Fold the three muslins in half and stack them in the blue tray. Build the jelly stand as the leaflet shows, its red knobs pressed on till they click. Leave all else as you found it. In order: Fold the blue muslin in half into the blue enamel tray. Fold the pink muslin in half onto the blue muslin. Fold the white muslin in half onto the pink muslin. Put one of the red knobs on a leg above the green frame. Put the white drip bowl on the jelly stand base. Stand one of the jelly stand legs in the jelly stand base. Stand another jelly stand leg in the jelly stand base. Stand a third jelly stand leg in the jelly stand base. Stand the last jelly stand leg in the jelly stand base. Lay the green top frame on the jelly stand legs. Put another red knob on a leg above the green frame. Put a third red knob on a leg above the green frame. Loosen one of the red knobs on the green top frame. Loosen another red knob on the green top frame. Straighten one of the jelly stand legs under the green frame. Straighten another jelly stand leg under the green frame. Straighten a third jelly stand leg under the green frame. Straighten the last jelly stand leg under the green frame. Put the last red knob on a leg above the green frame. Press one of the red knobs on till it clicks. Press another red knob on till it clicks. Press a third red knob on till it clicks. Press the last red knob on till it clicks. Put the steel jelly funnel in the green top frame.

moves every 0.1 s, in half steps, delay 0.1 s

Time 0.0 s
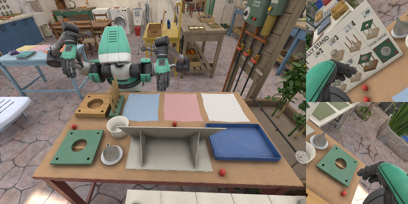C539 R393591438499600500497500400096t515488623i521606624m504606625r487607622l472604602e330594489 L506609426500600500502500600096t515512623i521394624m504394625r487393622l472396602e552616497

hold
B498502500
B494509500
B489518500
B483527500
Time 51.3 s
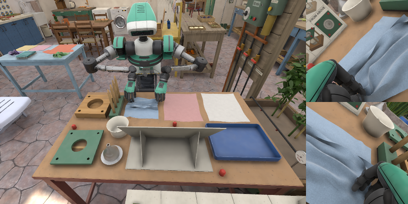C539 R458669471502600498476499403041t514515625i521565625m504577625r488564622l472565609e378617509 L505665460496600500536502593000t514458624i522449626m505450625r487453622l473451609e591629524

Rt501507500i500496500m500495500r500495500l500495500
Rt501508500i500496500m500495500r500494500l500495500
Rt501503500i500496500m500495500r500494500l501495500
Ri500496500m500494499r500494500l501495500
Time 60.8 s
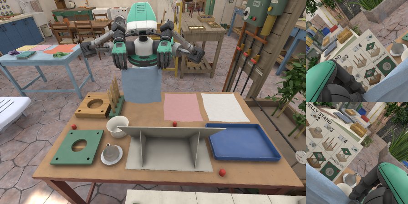C539 R459590442505598479507479403000t515535624i520548624m504552624r487546622l472549609e384587507 L508590441493598480516521597000t513454623i522448626m503450626r487453622l473451609e575602504

hold
hold
hold
hold
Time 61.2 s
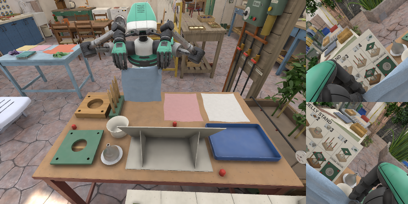C539 R459590442505598479507479403000t515535624i520548624m504552624r487546622l472549609e384587507 L508590441493598480516521597000t513454623i522448626m503450626r487453622l473451609e575602504

hold
R500498500501500502500
hold
hold
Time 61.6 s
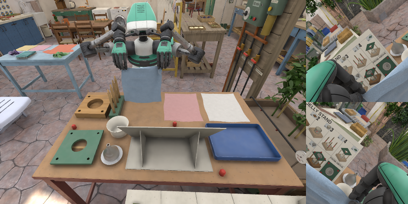C539 R459590442505598480508479402000t515535624i520548624m504552624r487546622l472549609e385586507 L508590441493598480516521597000t513454623i522448626m503450626r487453622l473451609e575602504

hold
hold
hold
hold
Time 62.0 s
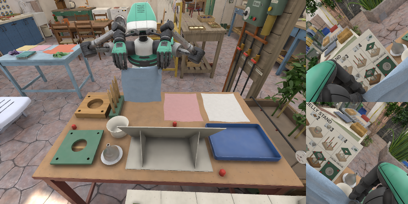C539 R459590442505598480508479402000t515535624i520548624m504552624r487546622l472549609e385586507 L508590441493598480516521597000t513454623i522448626m503450626r487453622l473451609e575602504

hold
hold
hold
hold
hold
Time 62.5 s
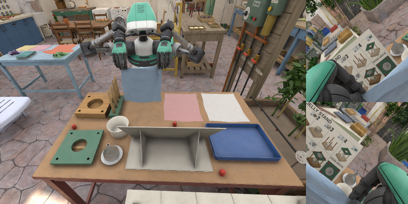C539 R459590442505598480508479402000t515535624i520548624m504552624r487546622l472549609e385586507 L508590441493598480516521597000t513454623i522448626m503450626r487453622l473451609e575602504

hold
hold
hold
hold
B501505500
